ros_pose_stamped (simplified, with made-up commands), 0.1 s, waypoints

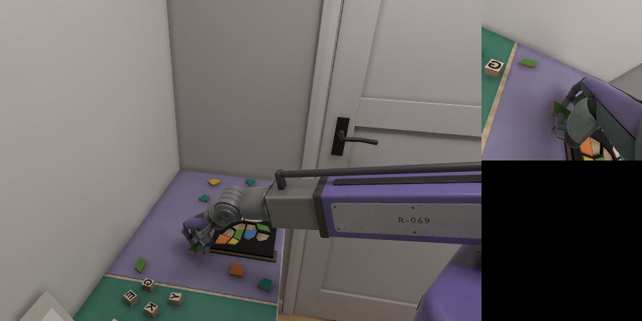R 649 259 30, 1 2 -100, 99 13 1, 0, tips 18 33 104, 18 62 104, 7 32 71, -8 28 65, -17 30 57. Base. Camera 93 599 650, 66 -59 -47, -65 -76 2
pose: {position: {x: 0.6488, y: 0.2590, z: 0.0303}, orientation: {x: -0.661, y: -0.750, z: -0.010, w: 0.004}}
gripper: {position: 0.0000}
thumb: {thumb_x: 0.0176, thumb_y: 0.0329, thumb_z: 0.1041}
index: {index_x: 0.0183, index_y: 0.0623, index_z: 0.1043}
middle: {middle_x: 0.0067, middle_y: 0.0316, middle_z: 0.0713}
ring: {ring_x: -0.0077, ring_y: 0.0280, ring_z: 0.0654}
little: {little_x: -0.0169, little_y: 0.0304, little_z: 0.0574}
base: {forward: 0.0000, left: 0.0000, turn_left: 0.000}

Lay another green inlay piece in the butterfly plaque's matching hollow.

pose: {position: {x: 0.6542, y: 0.2397, z: 0.0335}, orientation: {x: -0.731, y: -0.683, z: -0.016, w: 0.000}}
thumb: {thumb_x: 0.0175, thumb_y: 0.0387, thumb_z: 0.1010}
index: {index_x: 0.0193, index_y: 0.0564, index_z: 0.1013}
middle: {middle_x: 0.0067, middle_y: 0.0317, middle_z: 0.0708}
ring: {ring_x: -0.0079, ring_y: 0.0277, ring_z: 0.0650}
little: {little_x: -0.0157, little_y: 0.0306, little_z: 0.0585}
base: {forward: -0.0003, left: 0.0000, turn_left: 0.000}
